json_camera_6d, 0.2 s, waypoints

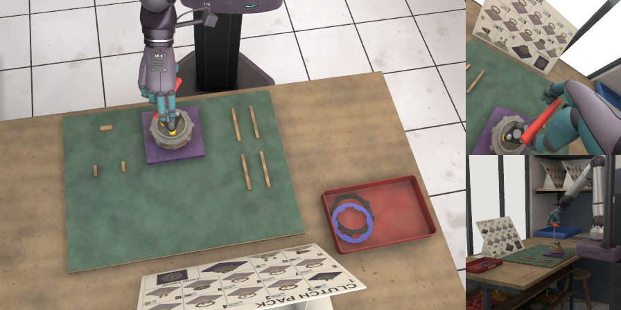R -140 -124 1048, -4 41 91, -2 91 -42, 68, tips 15 5 125, 24 88 125, 6 88 125, -10 40 66, -21 39 59. Base. Camera 1949, 4 -42 -90
{"arm": {"position": [-0.140, -0.124, 1.048], "rotation": [0.999, 0.034, 0.032, -0.017, 0.910, -0.415], "gripper": 0.068, "thumb": [0.015, 0.005, 0.125], "index": [0.024, 0.088, 0.125], "middle": [0.006, 0.088, 0.125], "ring": [-0.010, 0.040, 0.066], "little": [-0.021, 0.039, 0.059]}, "base": [0.000, 0.000, 0.000]}

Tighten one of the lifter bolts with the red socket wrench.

{"arm": {"position": [-0.140, -0.122, 1.046], "rotation": [0.960, 0.271, -0.077, -0.278, 0.866, -0.417], "gripper": 0.069, "thumb": [0.015, 0.005, 0.124], "index": [0.023, 0.088, 0.125], "middle": [0.006, 0.088, 0.125], "ring": [-0.010, 0.040, 0.066], "little": [-0.021, 0.039, 0.060]}, "base": [0.000, 0.000, 0.000]}
